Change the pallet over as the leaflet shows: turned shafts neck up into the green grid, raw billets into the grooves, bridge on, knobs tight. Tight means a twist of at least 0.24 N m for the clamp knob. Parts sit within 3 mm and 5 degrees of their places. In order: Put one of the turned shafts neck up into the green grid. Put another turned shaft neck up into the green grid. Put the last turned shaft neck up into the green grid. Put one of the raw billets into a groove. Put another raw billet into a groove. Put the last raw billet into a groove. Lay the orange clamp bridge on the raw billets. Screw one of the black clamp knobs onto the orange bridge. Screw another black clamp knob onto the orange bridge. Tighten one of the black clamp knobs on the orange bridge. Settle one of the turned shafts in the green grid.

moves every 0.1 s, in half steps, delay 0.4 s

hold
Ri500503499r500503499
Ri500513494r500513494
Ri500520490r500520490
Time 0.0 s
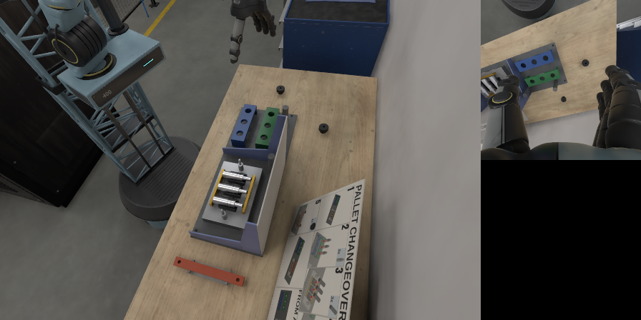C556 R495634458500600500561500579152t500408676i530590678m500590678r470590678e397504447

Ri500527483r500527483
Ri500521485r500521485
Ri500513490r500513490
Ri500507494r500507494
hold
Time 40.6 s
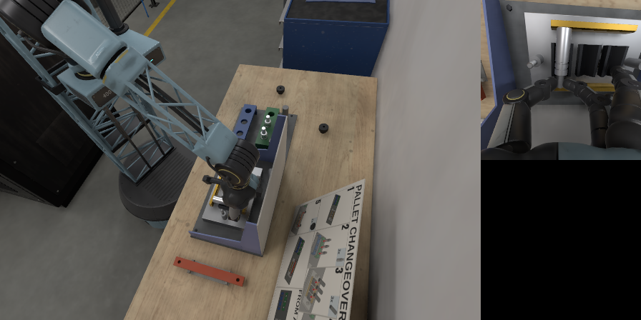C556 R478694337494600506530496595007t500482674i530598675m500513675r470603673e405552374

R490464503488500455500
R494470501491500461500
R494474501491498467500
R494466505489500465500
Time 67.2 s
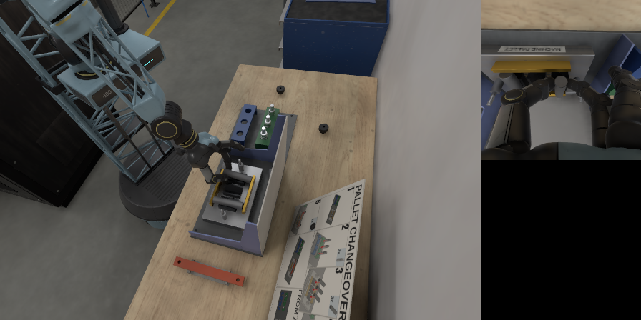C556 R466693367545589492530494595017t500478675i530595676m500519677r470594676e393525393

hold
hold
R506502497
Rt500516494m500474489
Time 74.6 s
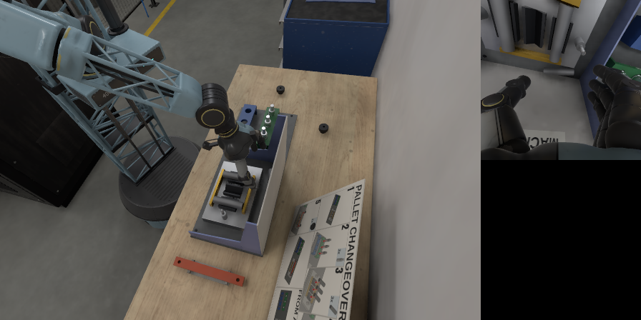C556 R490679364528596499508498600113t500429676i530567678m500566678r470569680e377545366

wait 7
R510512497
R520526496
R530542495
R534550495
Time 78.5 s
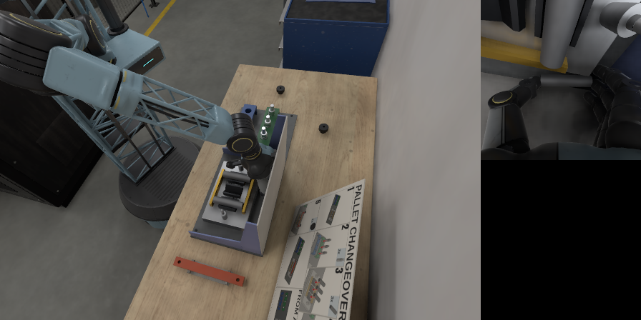C556 R504704363527596501508497600094t500452678i530567678m500569678r470561678e394565360

R496482500m500479501
R490464499m500481501
R486448499t500511498i500500499
R478430498498498500500
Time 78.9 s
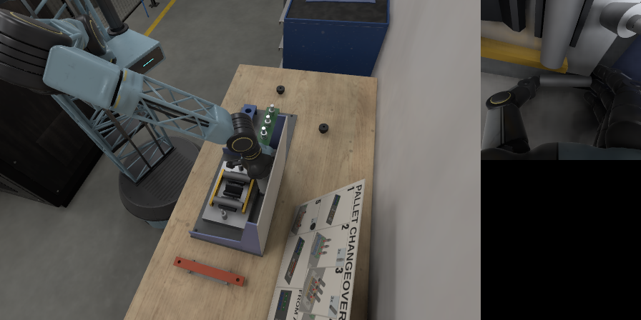C556 R504704363528596500508497600094t500449677i530567678m500567678r470561678e395564361

R472418496498494502500
R465422493500490504500
R461438487501484506500
R456456482497472510500
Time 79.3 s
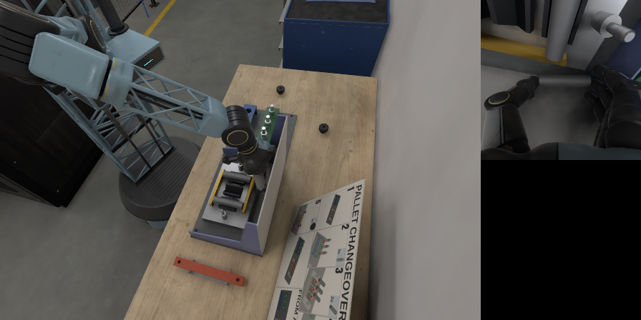C556 R501696362528596499508499600094t500448676i530566679m500566678r470561678e391559362

R450468478493456513500
R450482478489438515500
R452492478485424515500
R458500482485416513500
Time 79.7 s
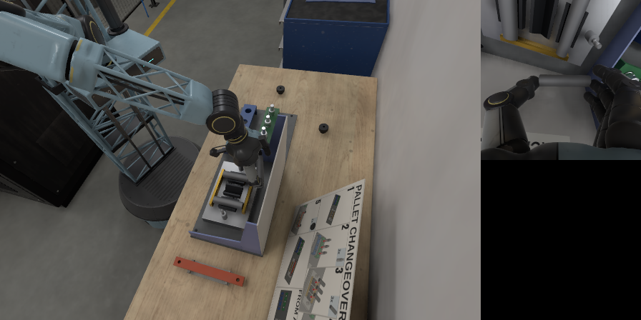C556 R494681360525597500498500600094t500448676i530566678m500566678r470561678e381551363

R465502485485414513500
R469506485487418513500
R475510484489424511500
R481518488493438509500
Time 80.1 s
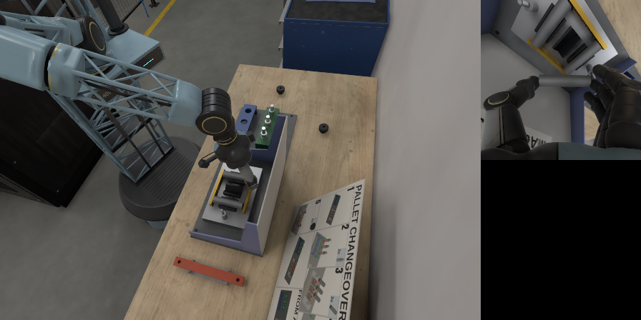C556 R483677356515599500452507588094t500448676i530566678m500566678r470561678e372553359

R485528491495454506500
R494532495496474504500e503530486
R498528498498490502500e505524490
R498516498500498502500e504512496
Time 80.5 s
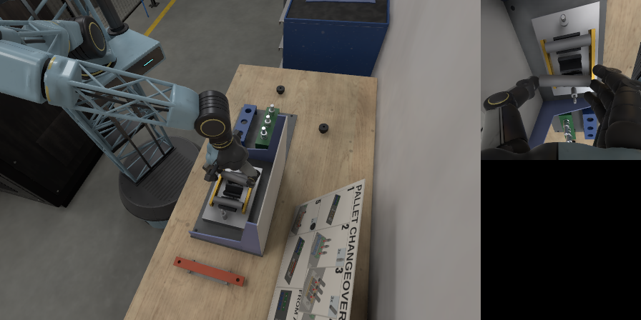C556 R477679353507600498411507546094t500448676i530566678m500566678r470561678e368558356

hold
hold
hold
hold
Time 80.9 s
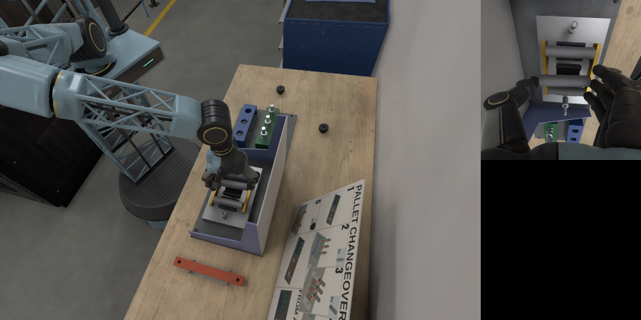C556 R475685351505600497405505530094t500448676i530566678m500566678r470561678e368564353

R496512502500502498500
R492522503502502498500
R494526501
R498520500
R498512502500500498500
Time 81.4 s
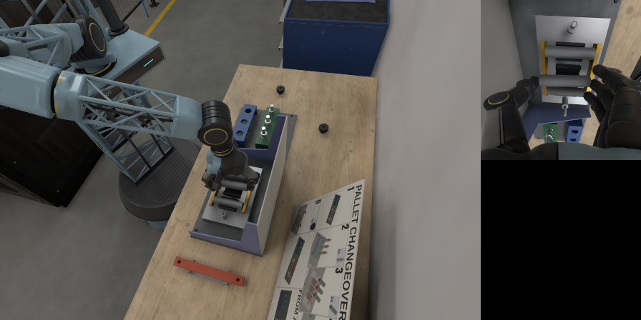C556 R475685352505600497405505530094t500448676i530566678m500566678r470561678e369564353

R494506501
R494502501
R498502502500500502500
R500502502501500506500
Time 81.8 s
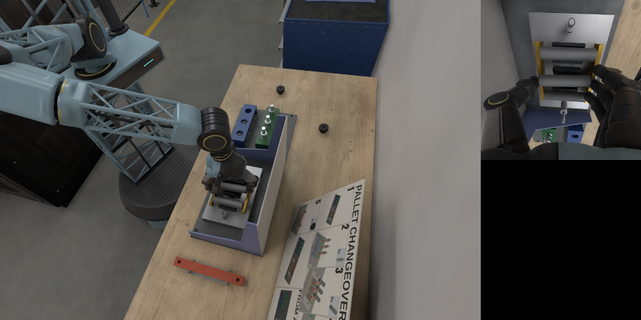C556 R474690352505600498405506530094t500448676i530566678m500566678r470561678e368566351

R502504500503500508500t500510498
R502506500503500508500
R502506498503500508500t500509498
R502504500
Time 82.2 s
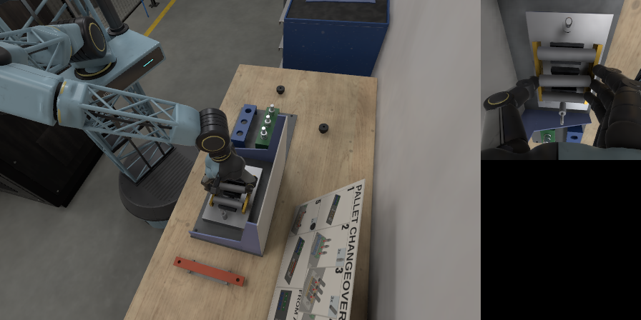C556 R473691352505600498405505531094t500448676i530566678m500566678r470561678e368567351

R502502500500500504500t500509498r500500501
Rm500483501r500499501
hold
Rt500509498
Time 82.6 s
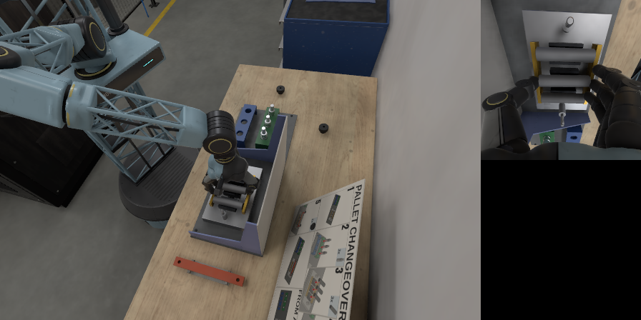C556 R473692352499600500405499531094t500447675i530566678m500565679r470561678e371568351

hold
R502502500t500507499m500488501r500500499
R502502500500500500500t500502500m500496500r500500499
Rt500500501m500499500r500500501
R502502500500500500500t500499500m500501500r500500501
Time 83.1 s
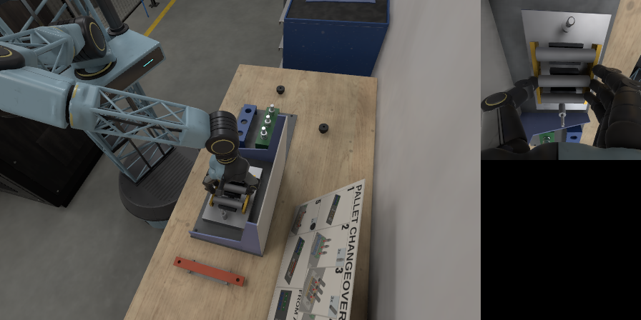C556 R473692352498600501405498531095t500447674i530566678m500565679r470561678e373569351

Rt500499500
R500502500t500499500
Rt500494501i500513499m500503500r500519500
R500500500t500485501i500533494m500508500r500544492
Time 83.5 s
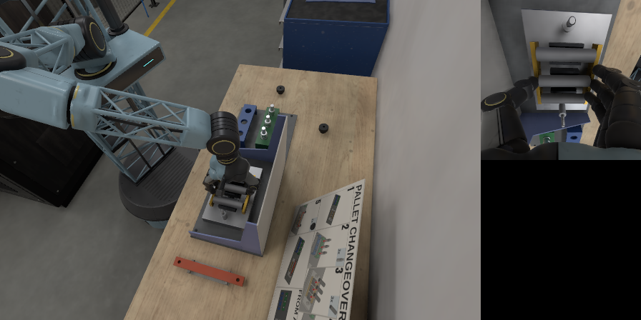C556 R474692352497600501405497530097t500446674i530566678m500567679r470561678e373569351

R500494500t500481501i500542489m500511500r500552484
R500478500t500484500i500537485m500509499r500532486
R498464500t500491500r500520488
R498456500500500502500t500496500i500512491m500501499r500512492
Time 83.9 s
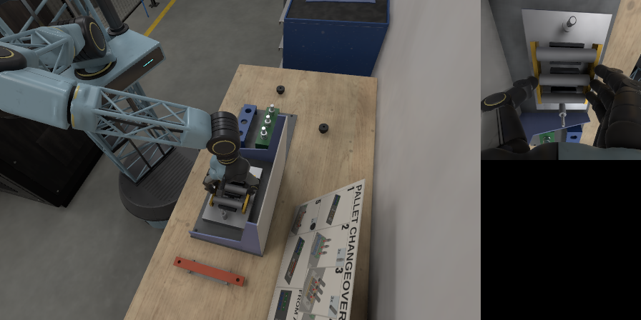C556 R474693352497600501405497530103t500443675i530574678m500569679r470573679e373570351

R498456500i500508493m500499500
R502470500i500506495m500498500r500503497
R500488502i500504497m500497500r500502498
Rm500497500
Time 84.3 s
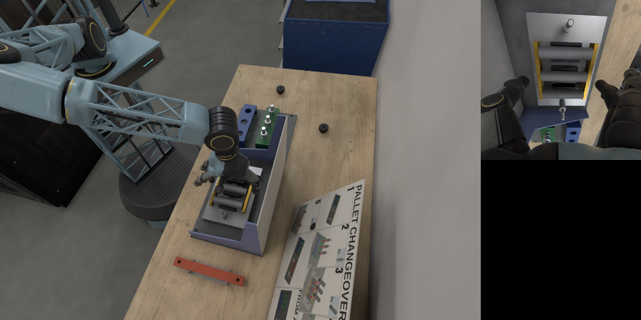C556 R474687352497600501405497530129t500426675i530617663m500579678r470619662e372567352

Rm500497500
R500498498
R495484492500498500500t500504500m500495500
R491470485500494500500t500507500m500492500
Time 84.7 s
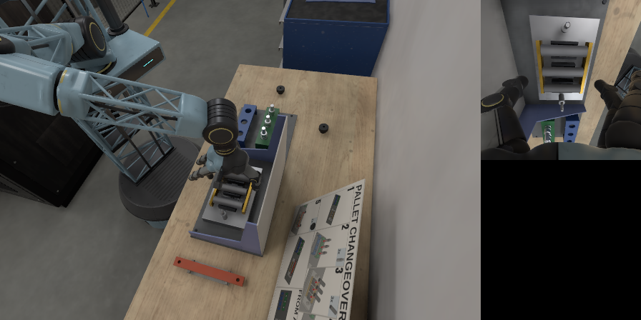C556 R474682352497600501405496530128t500425676i530625657m500576678r470624658e371564353

R485466469500482498500t500510500m500490500
R484472451500468498500t500509500m500490500
R484488429502454498500t500507500m500489500
R485504415502442498500t500506500m500489500
R486514407500436498500t500506500m500489500
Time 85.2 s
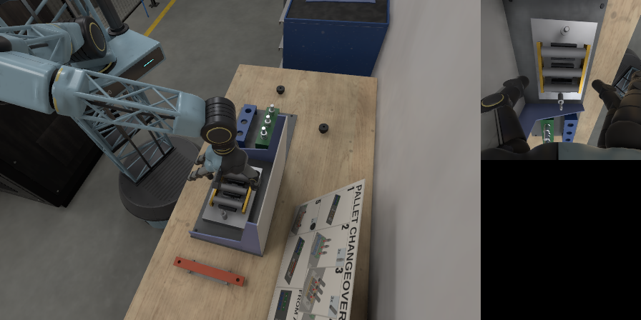C556 R473679351496600501404496529119t500428676i530625657m500571678r470624657e370562354

R486514407500434498500t500507500m500489500
R484514409500434498500t500508500m500489500
R486516409498434498500t500509500m500489500
R486516411498434496500t500509500m500488500
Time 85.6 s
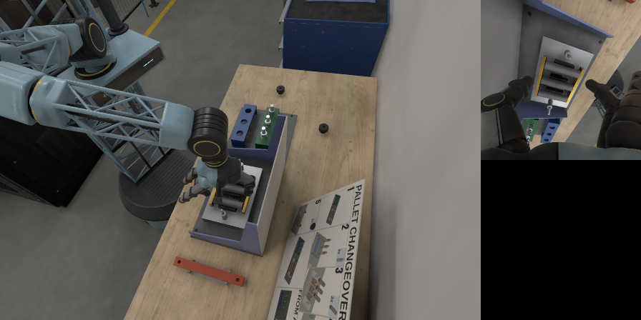C556 R469676337498600501400498497097t500436676i530625657m500557678r470624657e363567350

R486518413498436498500t500509500m500488500
R486518411498438498500t500510500m500495500e492562483
R488520413498438498500t500511500m500496500e497564484
R485526417498440498500t500512500m500497500e501556488
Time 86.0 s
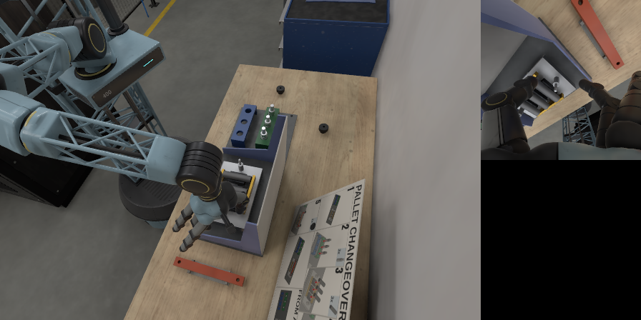C556 R466679317499600501414499450076t500445676i530625657m500544678r470624657e360578345

R484534435496452498500t500501500m500499500e501542492
R486544457496466498500t500505499i500497502m500489498r500498502e497540492
R488542477498482498500t500501500i500500499m500499500r500501500e495528494
R491532491498494500500t500505500i500501499e494514499
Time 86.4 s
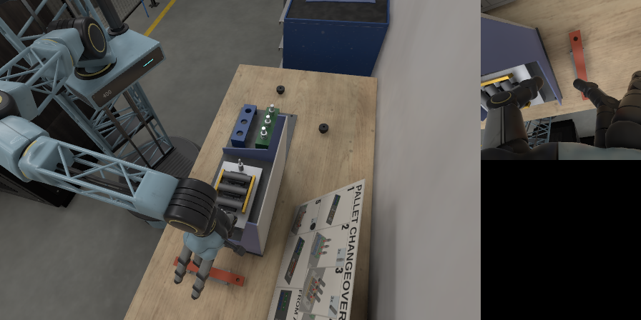C556 R463683298500600501446500416055t500456676i530625657m500534678r470624657e359591342

R494516501
R498506502t500502500m500498500
R500500500t500509498i500496504m500485496r500498502
Rt500501500i500500501m500501500r500501499
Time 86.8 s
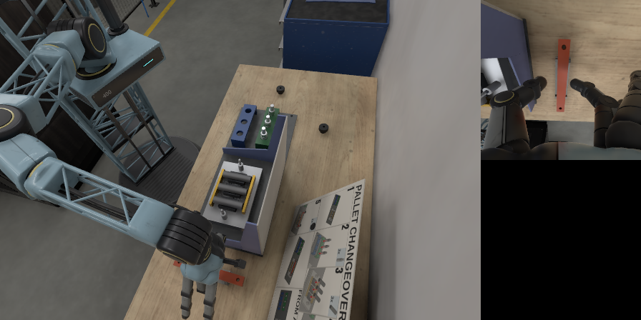C556 R460691288501600500471500404043t500461675i530622658m500528677r470624658e359600340

Rt500500501
Rt500498501
hold
Ri500501499
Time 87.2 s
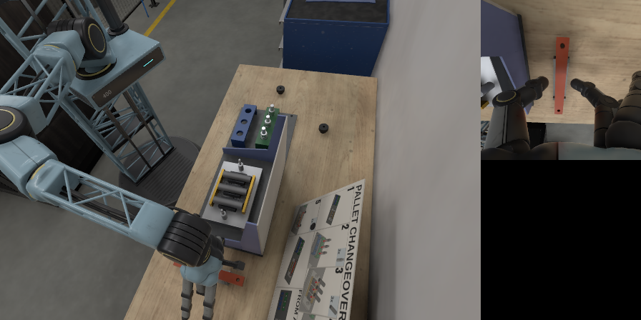C556 R459693288500600499471499404037t500466675i530624657m500526677r470624658e358600340

hold
R490506503
R480516506502500500500i500502498
R471528509
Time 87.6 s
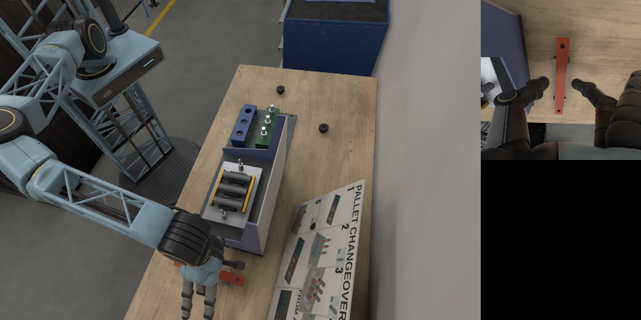C556 R460693288500600499471499404041t500466676i530623658m500531678r470623658e358600340

R469536509
R474534506502500502500
R484530503
R494526503i500503497
R496520502
